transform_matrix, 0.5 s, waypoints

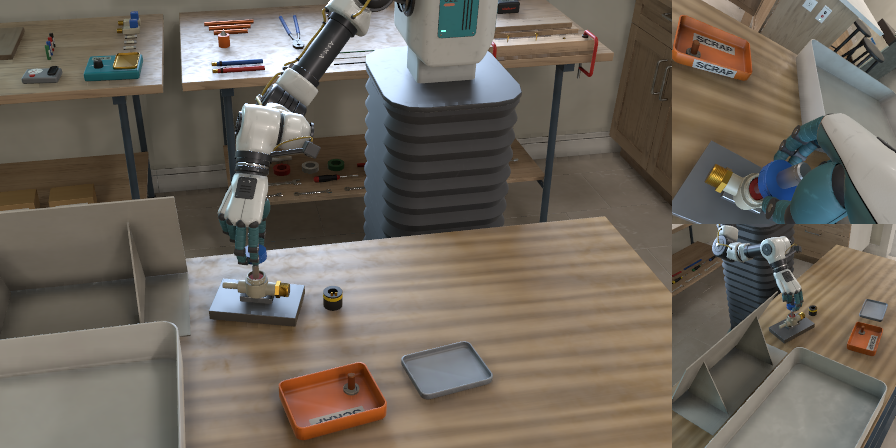R 513 -492 127, 0 0 -100, 93 -37 0, 34, tips 16 22 124, 23 71 125, 5 71 125, -10 42 56, -22 42 51. Base. Camera 1709 -544 945, -83 14 -54, 17 99 0
matrix: 0.369 0.929 0.004 0.513 0.929 -0.369 0.003 -0.492 0.004 0.002 -1.000 0.127; gripper: 0.034; thumb: 0.016 0.022 0.124; index: 0.023 0.071 0.125; middle: 0.005 0.071 0.125; ring: -0.010 0.042 0.056; little: -0.022 0.042 0.051
base: 0.000 0.000 0.000

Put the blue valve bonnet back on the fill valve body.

matrix: 0.369 0.929 0.007 0.514 0.929 -0.369 -0.027 -0.491 -0.022 0.017 -1.000 0.105; gripper: 0.019; thumb: 0.019 0.064 0.106; index: 0.021 0.048 0.117; middle: 0.005 0.050 0.116; ring: -0.010 0.043 0.056; little: -0.021 0.042 0.051
